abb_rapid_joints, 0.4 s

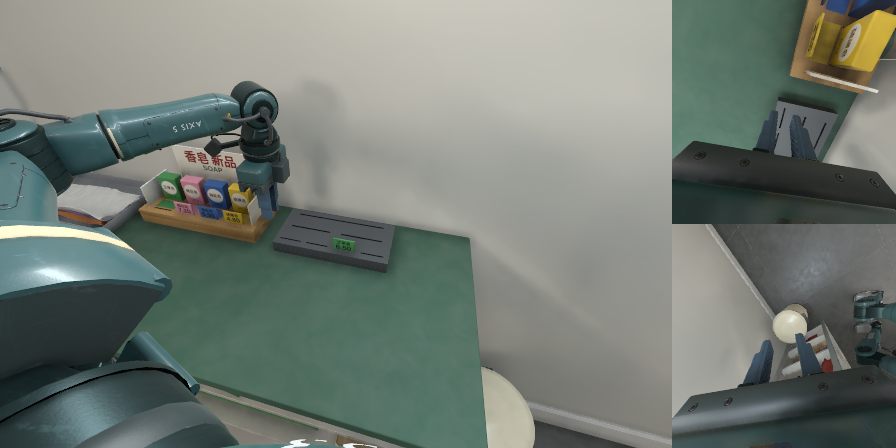R joints 84 57 -71 115 -99 102 147, 445 -263 184, 20 -8 -98, -98 3 -20, 32. L joints 81 78 -81 97 -92 91 130, 422 449 107, -1 1 -100, 93 36 -1, 19. Torso joints 348. Base. Head 36 40. Camera 98 50 486, 62 45 -64, 59 -81 0
T_ROB_R: MoveAbsJ [84.3,57.5,-70.6,115.2,-99.0,102.1,146.8], vmax, fine, tool0;
T_ROB_R: g_MoveTo 32.4;
T_ROB_L: MoveAbsJ [81.2,77.6,-81.1,97.1,-92.1,91.4,130.1], vmax, fine, tool0;
T_ROB_L: g_MoveTo 18.5;
Set_torso [348.2];
Set_base [0.0,0.0,0.0];
Set_head [35.9,40.1];

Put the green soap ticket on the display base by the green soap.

T_ROB_L: MoveAbsJ [83.5,68.7,-84.0,98.1,-92.4,91.1,140.1], vmax, fine, tool0;
Set_head [35.7,40.1];
